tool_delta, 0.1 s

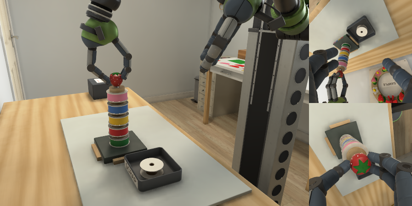R -103 159 645, 28 96 6, 93 -29 22, 27, tips 0 -24 145, 12 20 146, -12 20 146. L 108 90 496, -42 90 12, -28 0 -96, 76, tips 0 47 145, 12 -46 147, -12 -46 147. Base. Camera 388, 0 34 94, 100 0 0

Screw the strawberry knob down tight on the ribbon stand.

R500501500501480568485t500513495i500493497m500494498 L500499500500500500501t500500500i500500500m500500500 B500500500
